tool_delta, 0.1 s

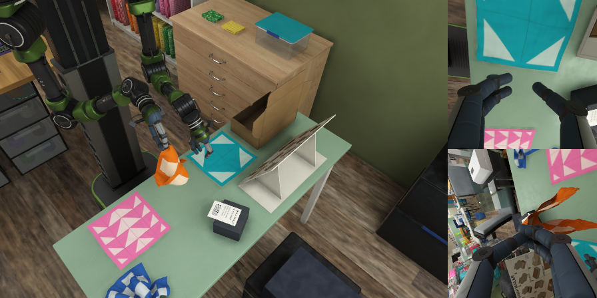R -184 866 734, 39 71 -58, -40 70 59, 0, tips 0 0 140, 12 3 143, -12 5 144. L -67 1074 876, 7 100 -6, 76 -9 -65, 31, tips 0 25 146, 12 -24 147, -12 -23 147. Base. Camera 1204, 2 77 64, 100 -2 0

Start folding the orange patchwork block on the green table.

Rt500518488i500486492m500482490 L500500500500500500501t500500500i500500500m500501500 B500500500
